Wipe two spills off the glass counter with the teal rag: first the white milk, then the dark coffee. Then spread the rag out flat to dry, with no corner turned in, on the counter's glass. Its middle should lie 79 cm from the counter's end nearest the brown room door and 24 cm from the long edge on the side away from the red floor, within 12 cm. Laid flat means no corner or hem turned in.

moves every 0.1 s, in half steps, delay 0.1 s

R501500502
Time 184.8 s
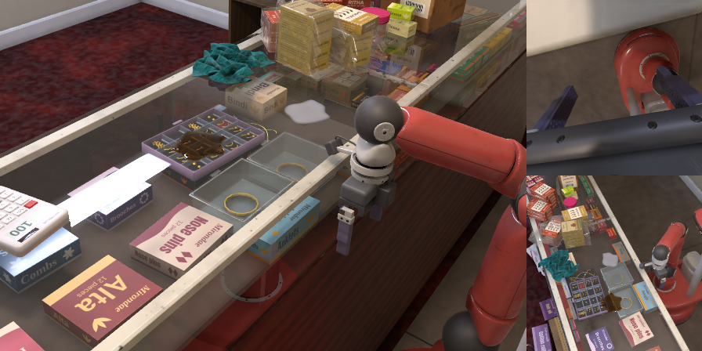C534 R550673462500600500558500581110e628653469

R501494502
R502484501e500484500
R502468501e502468499
R502454499e500456500
R500446500e494456500
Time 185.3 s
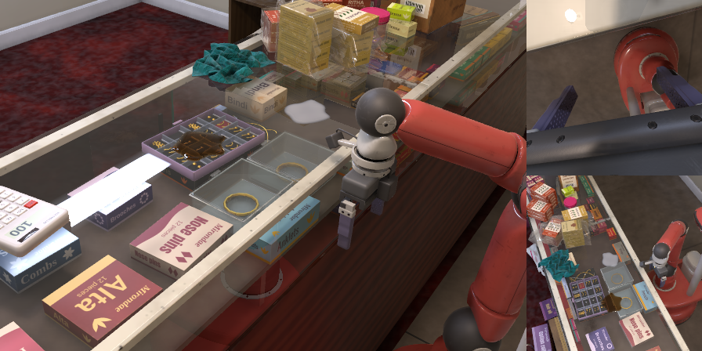C534 R550669462500600500558500581110e627650469

R501446502e494456500
R501452502e498456501
R502456501e500456500
R502458501e500456500
R502458501e502456499
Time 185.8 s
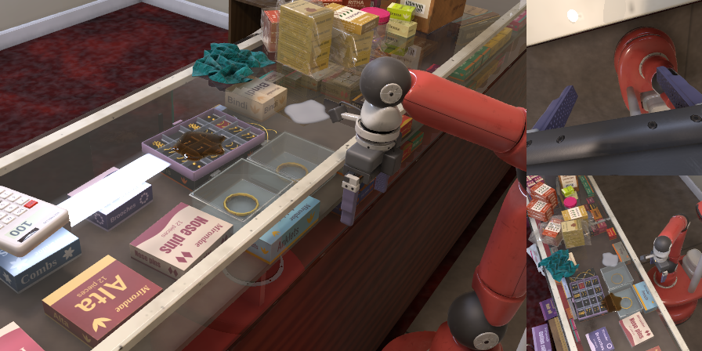C534 R550656462500600500558500581110e627638469

R501456502e500456500
R500456500e500456500
R500458500e500456500
R502466501e506456500
R502480501e506470500
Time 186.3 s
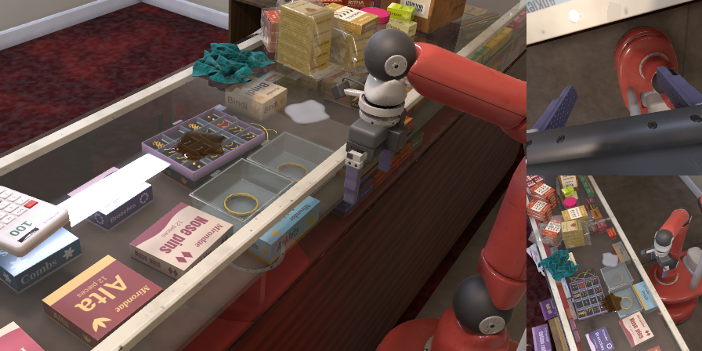C534 R549645462500600500558500581110e627627469

hold
hold
hold
hold
R500484506503500505493
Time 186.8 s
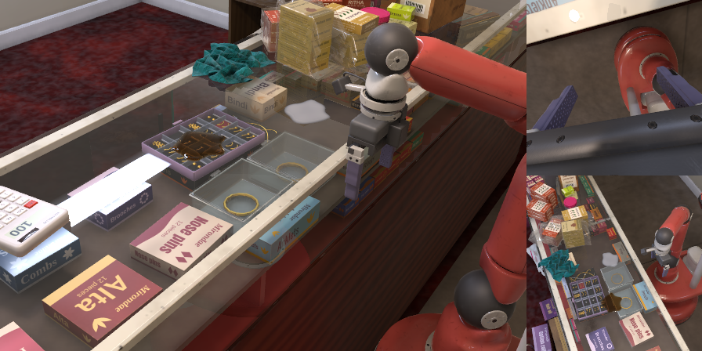C534 R550643462500600500558500581110e628623469

R497466511507500513479
R494444518513500519500
R488430526517500525482
R475430546520502528500
R460440567520504528488
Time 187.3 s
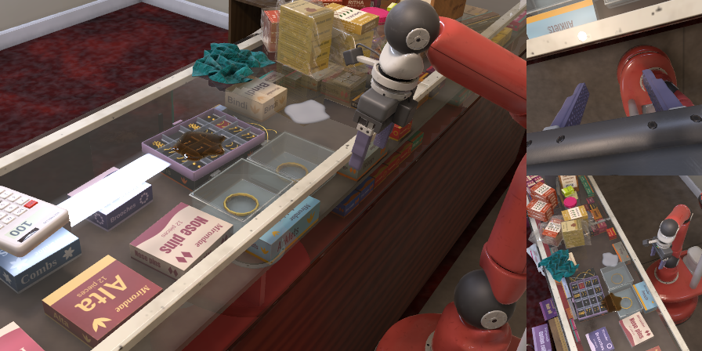C534 R547631466485598510558500581074e628623468

R450458584518506522500
R443472591515506519489
R441482596515508517500
R441486596515508517490
R441490596513506517500
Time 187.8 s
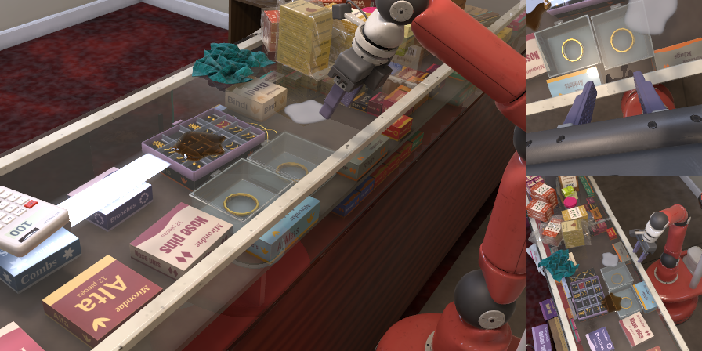C534 R533623488469592526563500578045e621623469

R440490594513506517490
R443492596513506517500
R443496596512508515493
R445500595512508513500
R445502595511508511493
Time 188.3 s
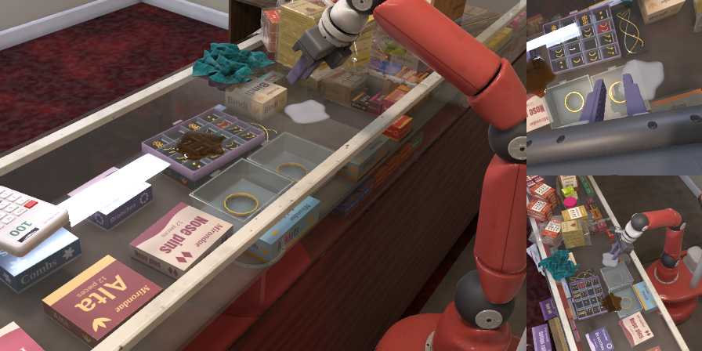C534 R518621513459583537568500574025e611623471

R446506595511508510500
R449508596509508510493
R451512596508506508500
R453512595508508508496
R450514594508508508500
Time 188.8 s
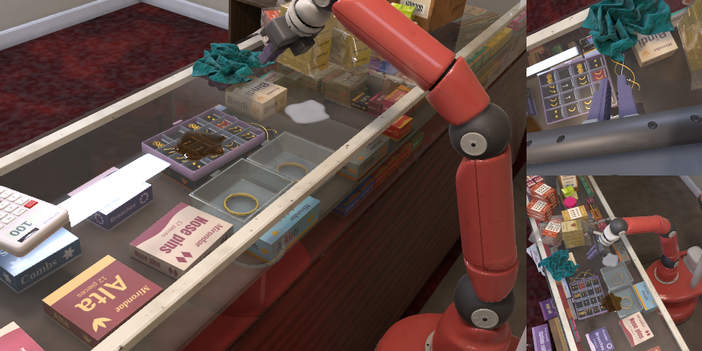C534 R504624538456577547572500569005e597625476

R450516594509508510495
R454522585508506508500
R461526570506504507500
R470526549503502503500
R480524532
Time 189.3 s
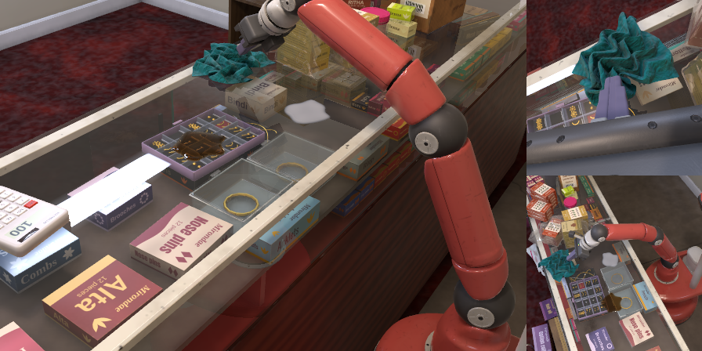C534 R491630559454571553576500565000e583632486

R489516513
hold
R504498499
hold
hold
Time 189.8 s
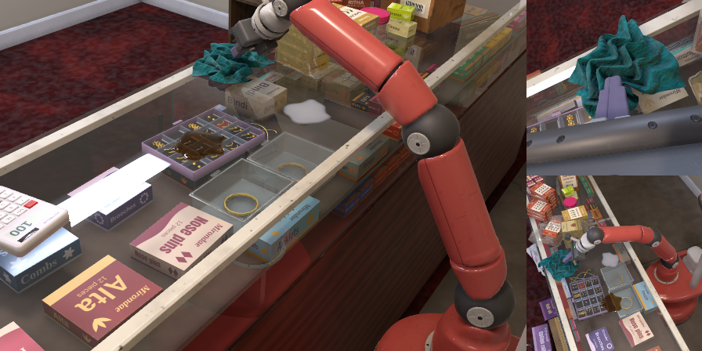C534 R489633562454571554576500565000e580633488

hold
hold
R504498501
hold
hold
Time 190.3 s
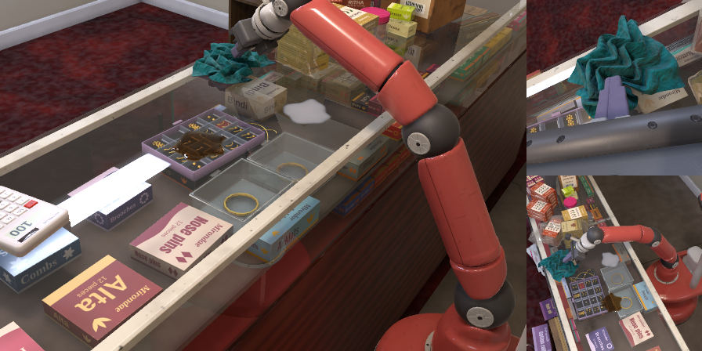C534 R489633562454571554576500565000e580633488

hold
R504500499
R504504499
R502508499
R502510499499500502500
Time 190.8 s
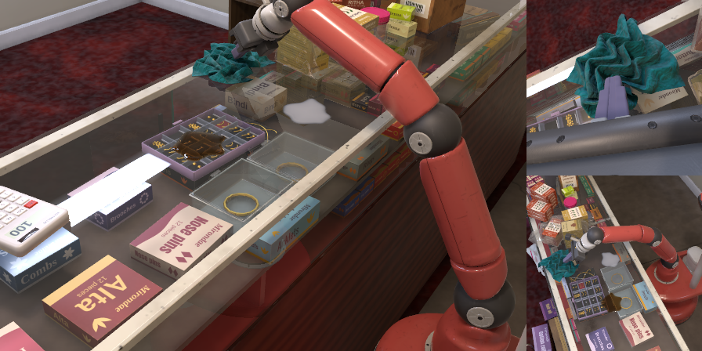C534 R490633562454571554576500565000e581633487

R502510499
R504510499
R502512499
R502510499
R502508501499500502500
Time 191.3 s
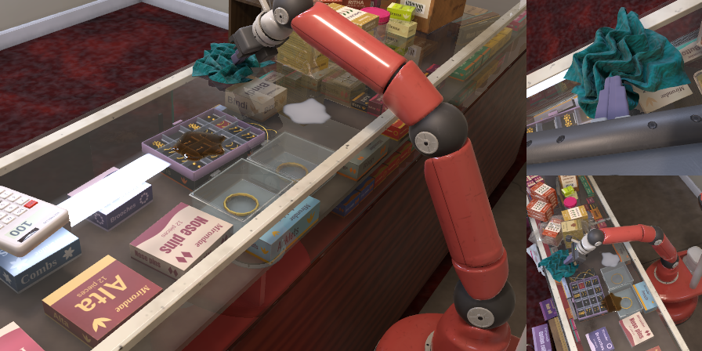C534 R489637561453571553576501565000e583632486

R504510501
R504510501
R502510499
R502510499
R502510499
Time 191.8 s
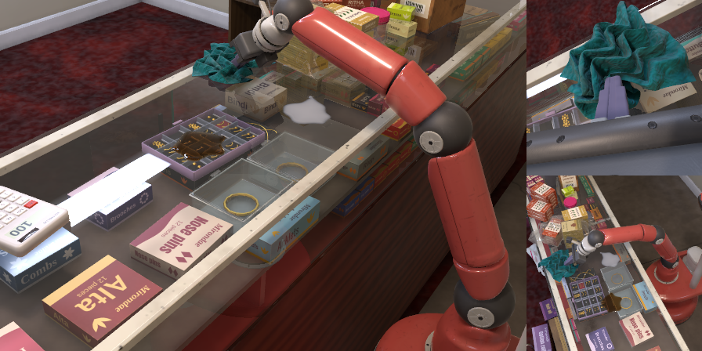C534 R489640561453571553576502565000e584631485

R502510501
R502510501
R504510501
R502498501500500500500
hold
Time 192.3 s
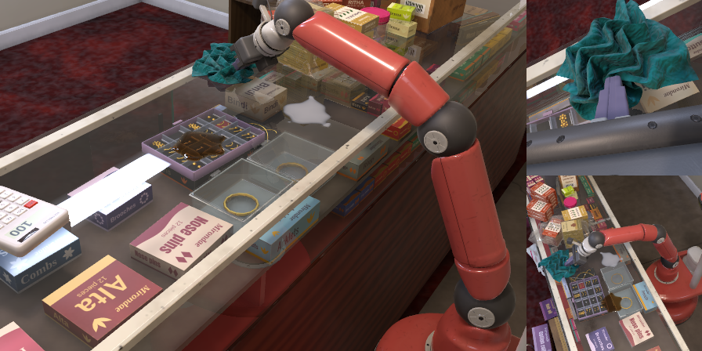C534 R490641561452570553576502565000e586630484

hold
hold
R504500499
hold
hold
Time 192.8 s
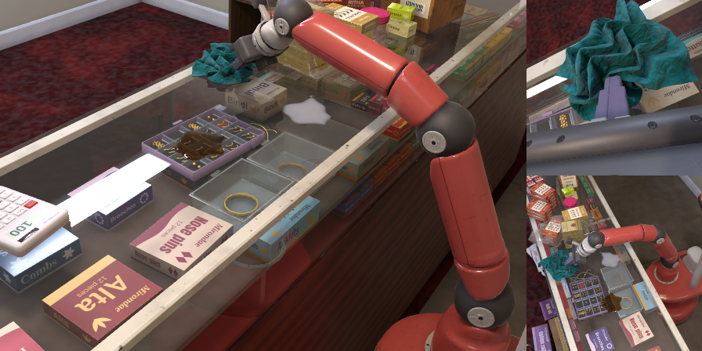C534 R489641561453570553576502565000e585630485

R502500499500500500525
R502500499498502499500
R501502498498502499540
R497504495499500498540
R493502489500500500540
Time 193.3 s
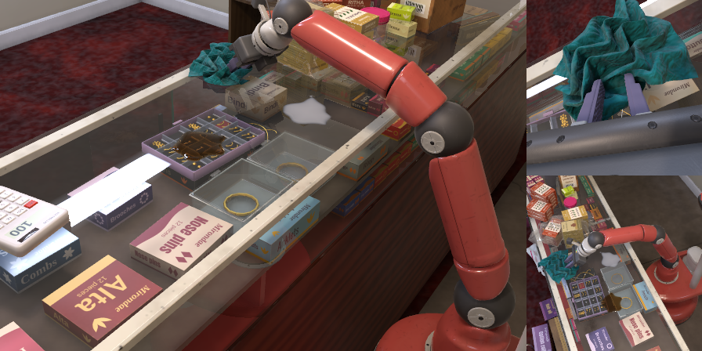C534 R489641561453571553577502564036e585631485

R490502486500500500540
R488502485498500501540
R488502485498500501538
R488502485
R494504477500498500500
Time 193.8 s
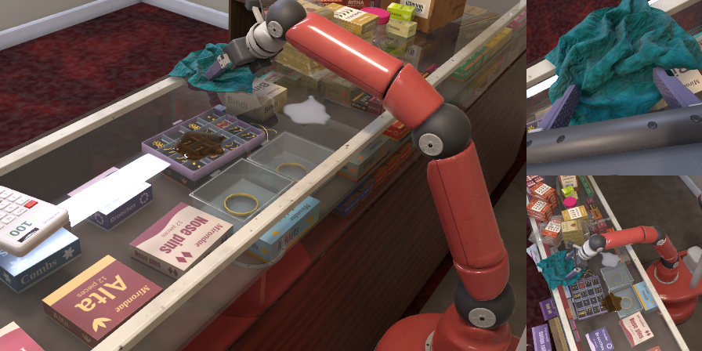C534 R486641557453571553576502564108e583631484

R501504467499496498500
R510502458497494497500
R514502453495494497500
R521502447495492495500
R526502441494490493500
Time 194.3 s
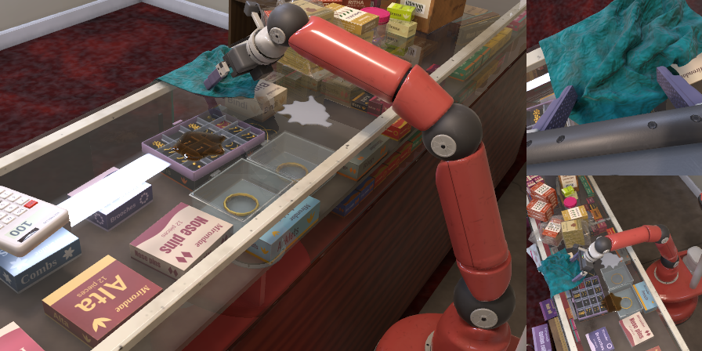C534 R487641548453572551574500567110e587629480

R528502441492488494500
R528502443492488494500
R526500450494488493500
R522498457495490495494
R514482476497490497500
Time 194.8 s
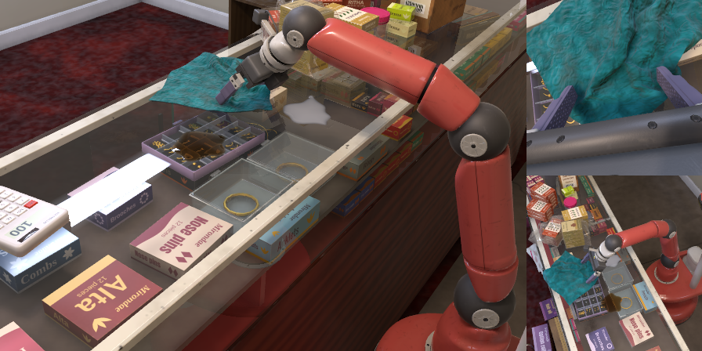C534 R494641534453577543567500575110e596626476

R506464492500488500490
R490454511501482504480
R477456521501474504463
R464472528503470503500
R458490530503470505480
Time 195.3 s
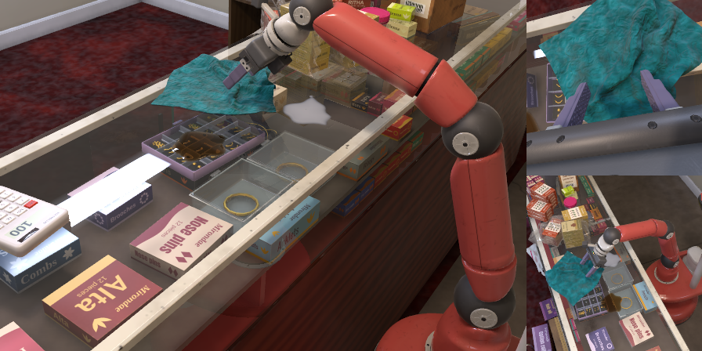C534 R491633534446577534554500584063e594626478

R465498526502474506500
R478498520501482504500
R490498511
hold
hold
